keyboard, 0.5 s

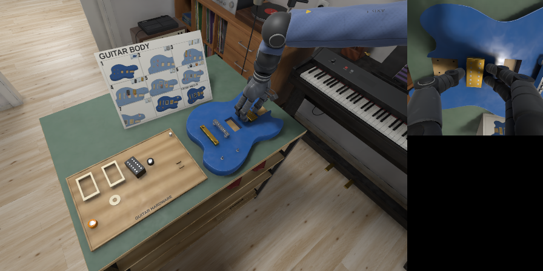R 227 635 594, 0 100 0, -82 0 -57, 44, tips 0 -34 177, 15 32 178, -15 32 178. Base. Camera 699, 4 81 59, 100 -5 0

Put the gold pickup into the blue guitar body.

> a7 r23 s4 q1 z36 thumb 0 -16 0 index 0 16 0 middle 0 17 0
